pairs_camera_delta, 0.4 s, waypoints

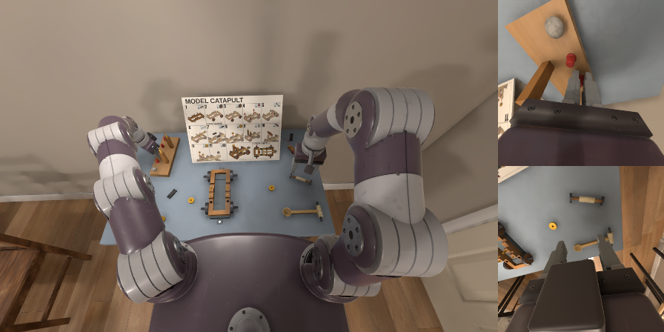R 201 13 746, 0 55 84, 99 9 -6, 60. L -432 -60 947, 11 38 92, -85 -45 29, 11. Base. Head 0 57. Camera 808, 0 -54 -84

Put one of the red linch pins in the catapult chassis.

L: position x=-1 y=-4 z=-6 grip=-11
